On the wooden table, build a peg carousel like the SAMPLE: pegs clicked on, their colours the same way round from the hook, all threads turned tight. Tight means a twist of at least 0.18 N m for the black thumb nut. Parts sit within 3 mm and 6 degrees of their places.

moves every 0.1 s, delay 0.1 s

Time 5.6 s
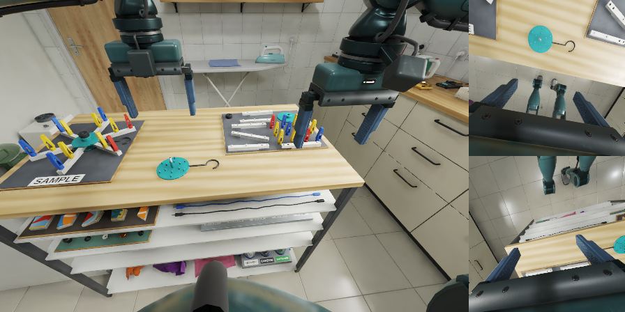C540 R548552313500600499400500491110e614510280 L467547333500600500600500509110e412503283 E494540

hold
R500497500 L500497500
R500490500e500491500 L500490500e500491500
R500482500e500482500 L500483500e500482500
R500479500e500478500 L500479500e500478500
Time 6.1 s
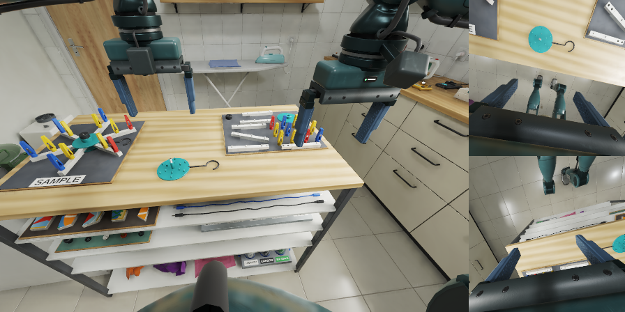C540 R548551313500600499400500491110e614511280 L467546333500600500600500509110e412504283 E494540

R500482500e500480500 L500482500e499480500
R500488500e500486500 L500488500e499487500
hold
hold
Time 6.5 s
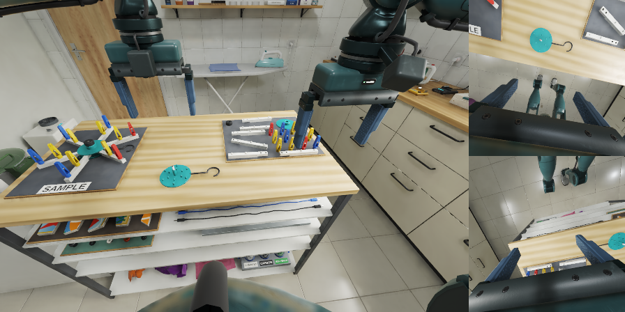C540 R548552313500600499400500491110e614510280 L467547333500600500600500509110e412503283 E494540

hold
hold
hold
B500498503
B499495509
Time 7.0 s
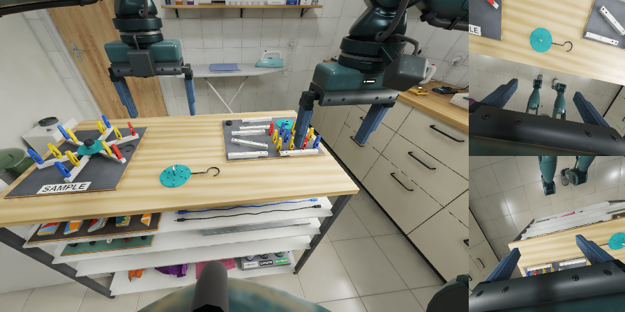C540 R548551313500600499400500491110e614509280 L467547333500600500600500509110e412503283 E494540

B498491517
B497488525
B497484533
B496480539
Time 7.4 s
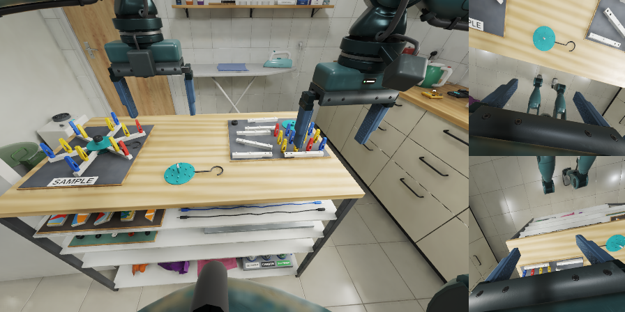C540 R548551313500600499400500491110e614509280 L467547333500600500600500509110e412503283 E494540

B496477545
B495474552
B495471557
B494468562
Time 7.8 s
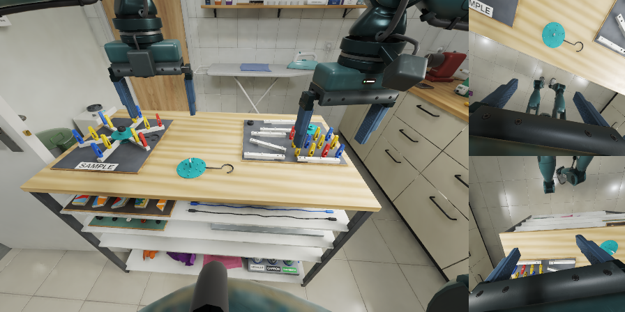C540 R548551313500600499400500491110e614509278 L467547333500600500600500509110e412503285 E494540

B494466567
B494465570
B494463574
B494462575
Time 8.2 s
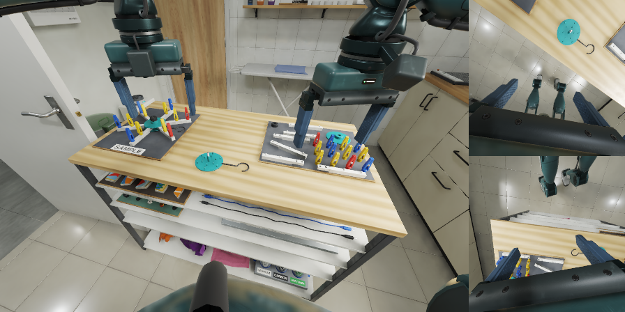C540 R548551313500600499400500491110e614509278 L467547333500600500600500509110e412503286 E494540

B494460578
B494460579
B494460579
B494461577
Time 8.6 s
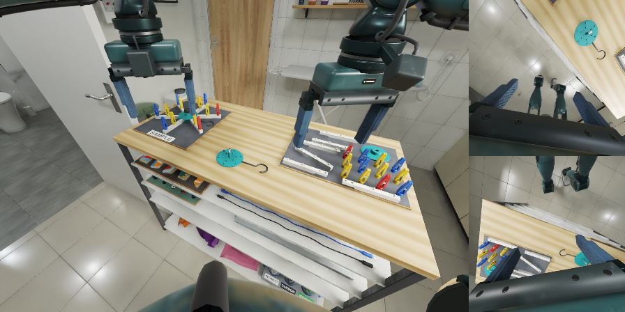C540 R548551313500600499400500491110e614509280 L467547333500600500600500509110e412503283 E494540

B494461576
B494462575
B494463573
B494465569
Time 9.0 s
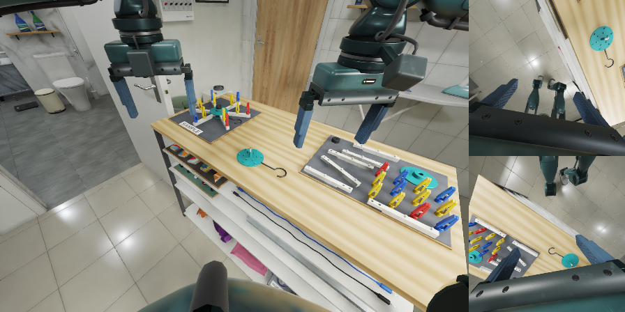C540 R548551313500600499400500491110e614509278 L467547333500600500600500509110e412503286 E494540

B494467565
B495470560
B495473554
B496476548
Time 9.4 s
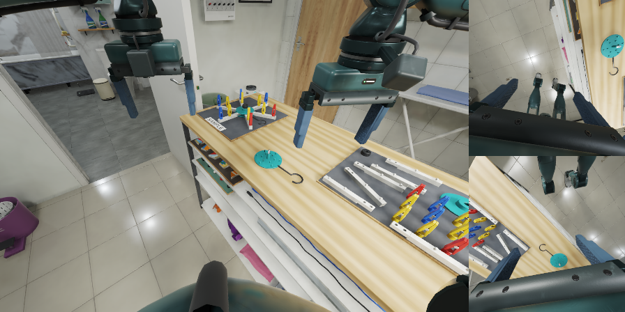C540 R548551313500600499400500491110e614509280 L467547333500600500600500509110e412503283 E494540

B496479541
B497482535
B497486529
B498489522
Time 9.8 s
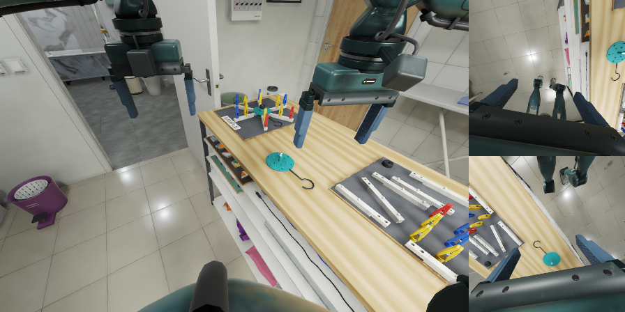C540 R548551313500600499400500491110e614509279 L467547333500600500600500509110e412503284 E494540

B498493514
B499497506
hold
hold
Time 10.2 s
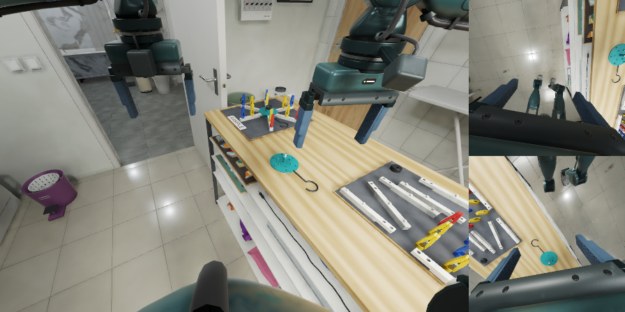C540 R548551313500600499400500491110e614509280 L467547333500600500600500509110e412503283 E494540

hold
hold
hold
E488501
E462503
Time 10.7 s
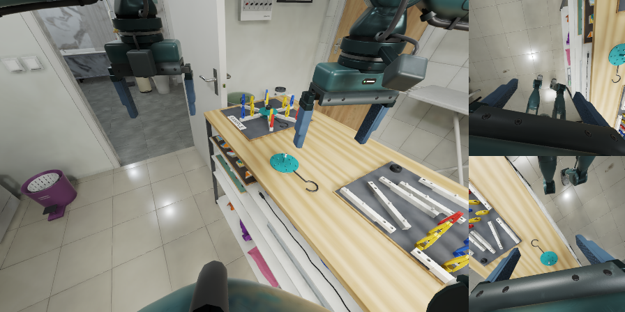C540 R547551313500600499400500490110e614509281 L466547333500600500600500510110e412503282 E494540

E429505
E396508
E372510
E360511
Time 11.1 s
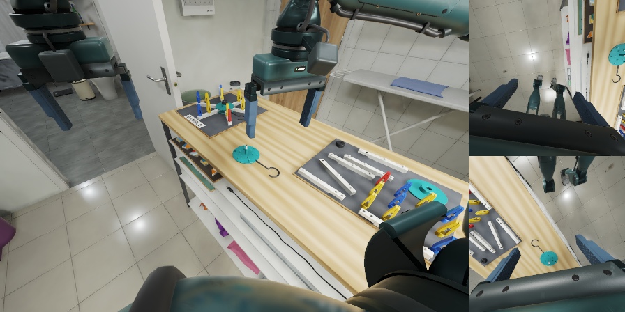C542 R520551323500600499408500461110e592509312 L436546317500600500592500539110e399502253 E477542

E363510
E377509
E405507
E441505
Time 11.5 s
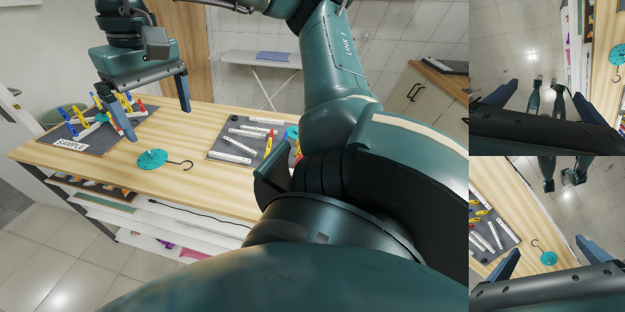C544 R465550317501600500443500418110e532508347 L398545267500600500557500582110e401501193 E444544

hold
hold
hold
hold
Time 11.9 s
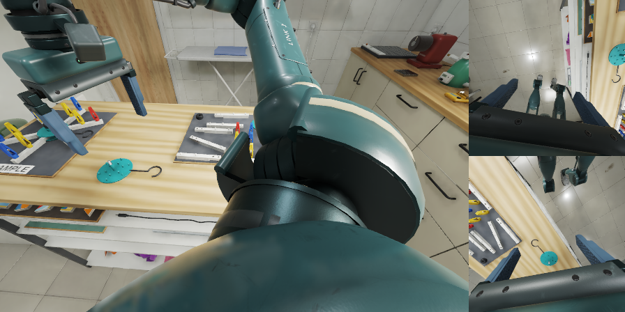C545 R452550310501600500456500410110e514508350 L393545251500600500544500590110e407501178 E435545

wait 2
L503505490
L505511479
L508516467
L510520459
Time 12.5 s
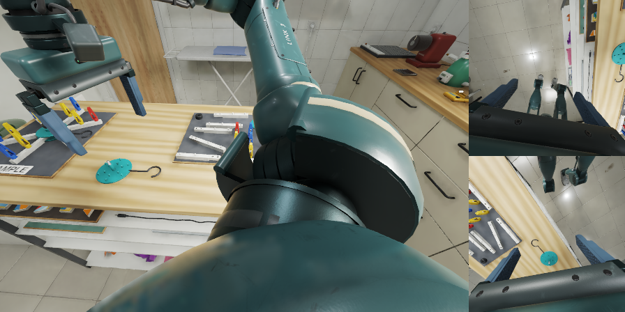C545 R452550310501600500456500410110e514508350 L394548245500600500544500590110e407503169 E435545

L511522456
L511522455e507513454
L512523454
L512523454
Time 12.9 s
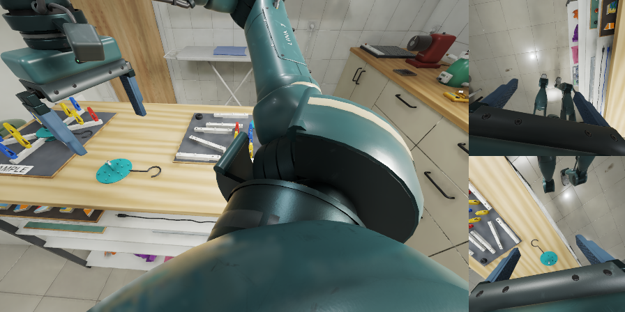C545 R452549310501600500456500410110e514508350 L399558226499600500544500590110e409509149 E435545

L512523454
L511523454
L512523454
L512523454
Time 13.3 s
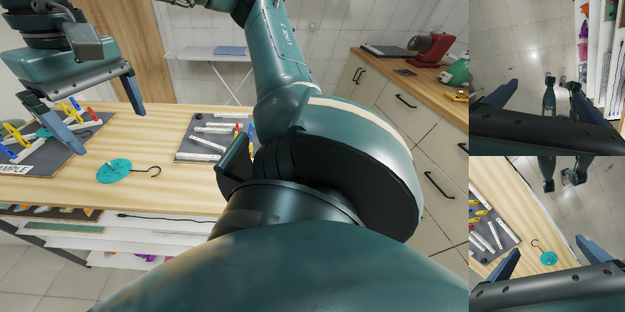C545 R452549310501600500456500410110e514508350 L404568206499600500544500590110e416521130 E435545

L511523455
L510521459
L508516468
L506511478
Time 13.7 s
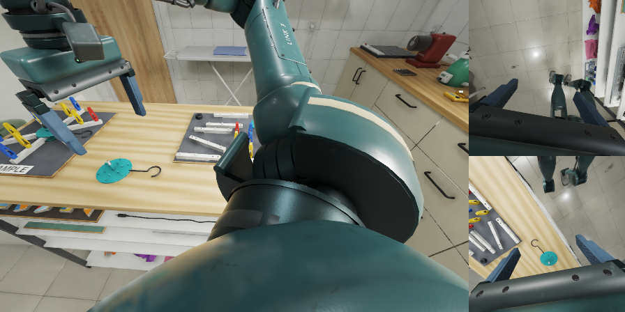C545 R452549310501600500456500410110e514508350 L408576190500600500544500590110e426532117 E435545

L503506488
hold
hold
hold
